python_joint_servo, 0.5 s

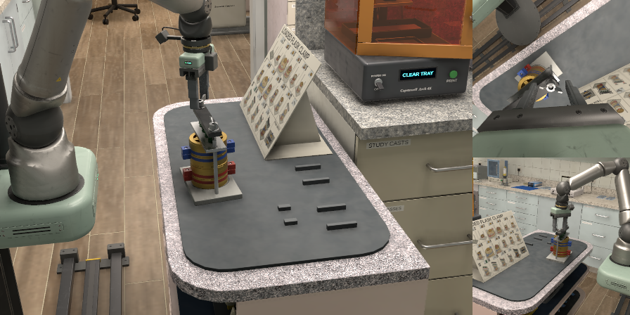R joints 55 31 91 122 -35 64 -100, 401 121 203, 0 0 -100, 44 90 0, 57. Torso joints 481. Base. Camera 283 -1300 741, 13 89 -44, 99 -15 -3
arm.servo_j([0.957, 0.536, 1.587, 2.123, -0.607, 1.110, -1.753])
arm.gripper.move(0.057)
torso.move(0.481)
base.move(0.000, 0.000, 0.000)

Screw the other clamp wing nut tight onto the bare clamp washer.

arm.servo_j([0.918, 0.820, 1.732, 2.124, -0.844, 1.307, -2.569])
arm.gripper.move(0.030)
